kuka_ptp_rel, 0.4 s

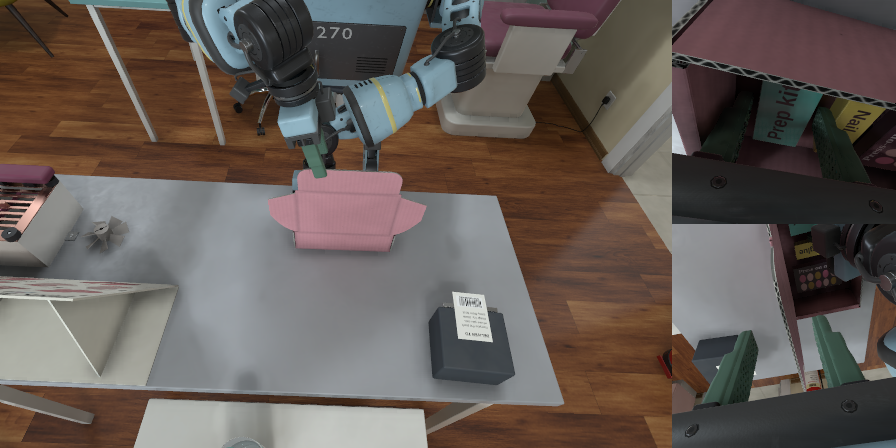R joints 122 12 -77 53 98 -95 -48, 632 -63 297, 0 26 -96, -100 -1 -1, 46. L joints 114 -5 -113 70 76 -63 83, 569 -70 40, 34 0 -94, -2 100 -1, 50. Torso joints 418. Base. Camera 1061 -42 693, -60 2 -80, -3 100 4

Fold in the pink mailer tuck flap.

R: PTP_REL {A1 0.17, A2 0.03, A3 0.05, A4 0.08, A5 0.03, A6 -0.09, A7 0.07}
L: PTP_REL {A1 5.69, A2 1.94, A3 2.26, A4 6.09, A5 3.00, A6 -3.51, A7 1.57}
SET_torso({t1 -0.9})
